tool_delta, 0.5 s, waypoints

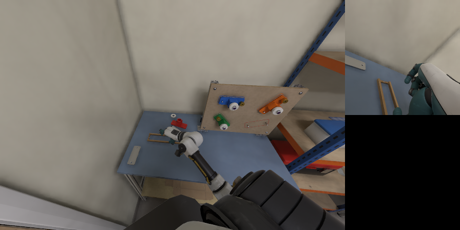R -45 607 448, -35 88 31, -73 -47 50, 35, tips 16 12 110, 16 81 111, 6 44 74, -10 41 66, -21 39 59. Base. Head -30 42. Camera 1544, 0 67 74, 100 0 0

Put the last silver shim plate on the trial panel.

R501499499500500500500t500500500m500500500r500500501l500500500 B500499520
